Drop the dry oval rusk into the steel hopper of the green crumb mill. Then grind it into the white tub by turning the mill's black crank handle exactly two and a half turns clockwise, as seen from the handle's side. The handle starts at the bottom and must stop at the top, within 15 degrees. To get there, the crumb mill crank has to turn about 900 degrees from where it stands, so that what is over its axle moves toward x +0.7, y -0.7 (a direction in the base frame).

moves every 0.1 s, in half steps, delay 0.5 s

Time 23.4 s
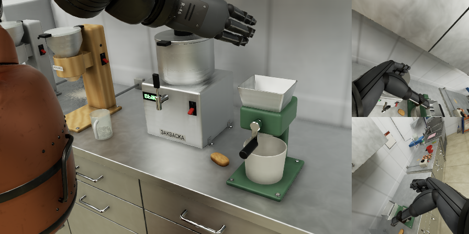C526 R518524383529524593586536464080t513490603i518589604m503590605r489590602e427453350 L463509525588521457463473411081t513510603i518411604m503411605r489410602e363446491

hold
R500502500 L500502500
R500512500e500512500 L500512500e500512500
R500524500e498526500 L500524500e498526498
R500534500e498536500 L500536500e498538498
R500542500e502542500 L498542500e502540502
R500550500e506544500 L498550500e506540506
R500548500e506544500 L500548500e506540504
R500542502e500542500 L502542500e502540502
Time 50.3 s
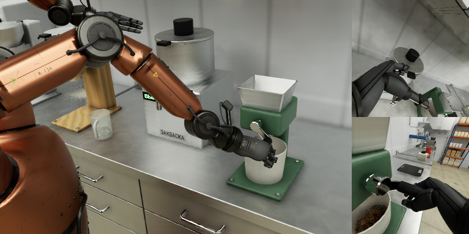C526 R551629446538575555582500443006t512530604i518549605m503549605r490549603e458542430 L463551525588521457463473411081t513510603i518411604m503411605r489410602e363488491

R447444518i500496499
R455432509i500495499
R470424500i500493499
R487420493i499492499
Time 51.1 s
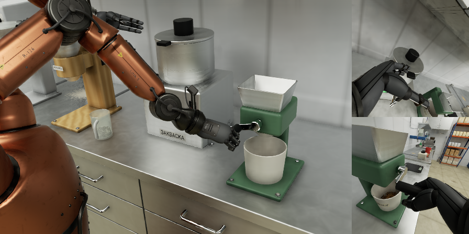C526 R529619457538574555582501442008t512530604i518554606m503549605r490549603e439531442 L464551525588522457463473411081t513510603i518411604m503411605r489410602e363488491

R563486485t507515498i500491496
R551500482t508523497i500497498 L506502500
R535506485t507529495i500500499
Rt504529494i500501500
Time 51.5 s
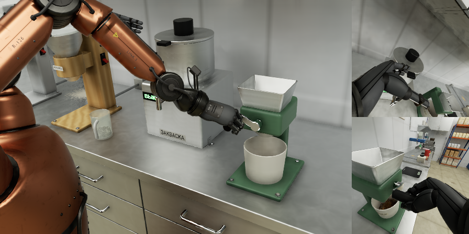C526 R533605454537575555582501443017t508521606i517551607m503549605r490549603e438521436 L463551525588521457463473411081t513510603i518411604m503411605r489410602e363488491

Rt502524493i500501500
R504500496t501518494i500501500
L500498500
R504498494t500512496i500499500
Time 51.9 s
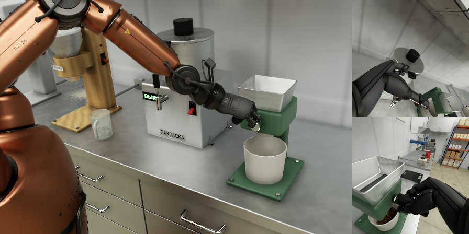C526 R543602453538574555582501443016t513517606i517543603m503549605r490549603e445521431 L463551525588521457463473411081t513510603i518411604m503411605r489410602e363488491

Rt499503498i500506500m500507500r500507500
R499500490t498488500i500520500m500515500r500514500
R493502488t498477501i500528499m500520500r500520500
R485504483t498474501i500519500m500517500
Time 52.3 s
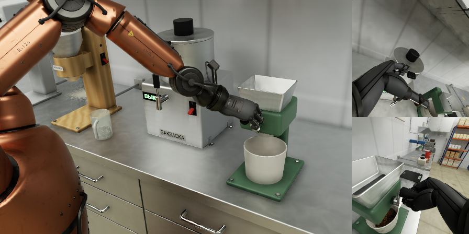C526 R544603452538574555582500443001t515534603i518548605m503548605r490549603e446522431 L463551525588521457463473411081t513510603i518411604m503411605r489410602e363488491

R478504478t499481501i500507500m500511500r500512499
R474502470e493482490
R469502462
R467498454r500501500
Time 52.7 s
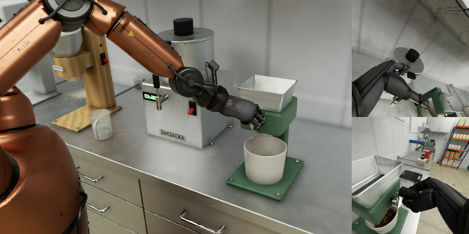C526 R544603451538574555582500442018t514529603i518561605m503559605r489558603e446522431 L463551525588521457463473411081t513510603i518411604m503411605r489410602e363488491

R464494447
R462488443
R460482445
R464478451
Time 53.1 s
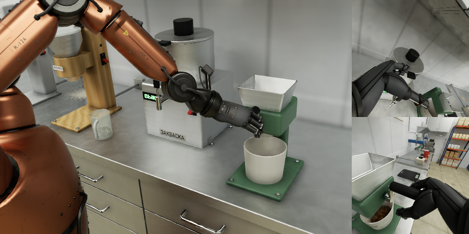C526 R539604445538574555582500443054t512506604i518574605m503573605r489573602e445519429 L463551525588521457463473411081t513510603i518411604m503411605r489410602e363488491

R469476458
R475478464
R480482471
R489490483
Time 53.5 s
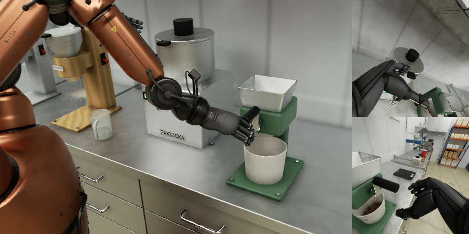C526 R531602434538574555582500442055t512505604i518573605m503573605r489574602e443511423 L463551525588521457463473411081t513510603i518411604m503411605r489410602e363488491

R498496494 L498500500
hold
hold
hold
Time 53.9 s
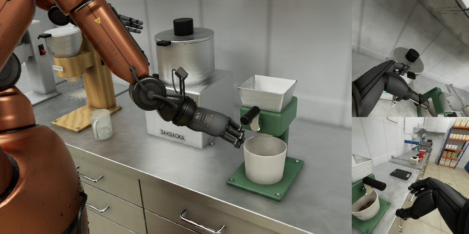C526 R524597425538574555582500442055t512505604i518573605m503573605r489574602e440504415 L463551525588521457463473411081t513510603i518411604m503411605r489410602e363488491

hold
hold
hold
hold
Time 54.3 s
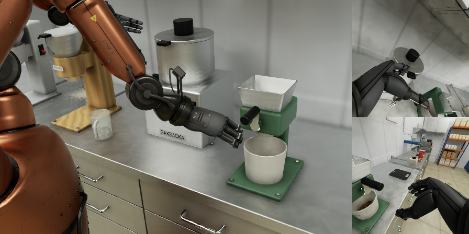C526 R523597424538574555582500442055t512505604i518573605m503573605r489574602e439502413 L463551525588521457463473411081t513510603i518411604m503411605r489410602e363488491

hold
hold
hold
hold
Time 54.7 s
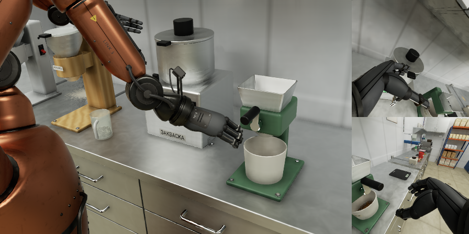C526 R523597423538574555582500442055t512505604i518573605m503573605r489574602e439502413 L463551525588521457463473411081t513510603i518411604m503411605r489410602e363488491

hold
hold
hold
hold
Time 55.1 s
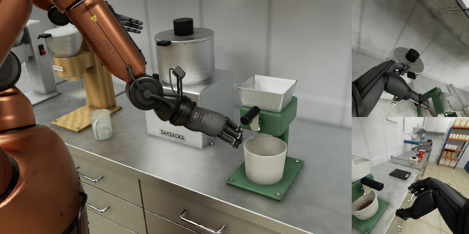C526 R523597423538574555582500442055t512505604i518573605m503573605r489574602e439502413 L463551525588521457463473411081t513510603i518411604m503411605r489410602e363488491

hold
hold
hold
hold
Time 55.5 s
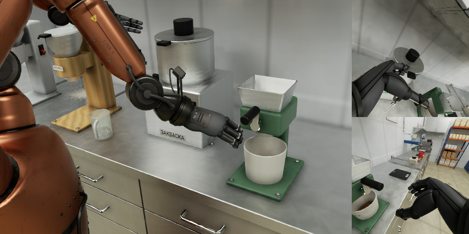C526 R523597423538574555582500442055t512505604i518573605m503573605r489574602e439502413 L463551525588521457463473411081t513510603i518411604m503411605r489410602e363488491

done
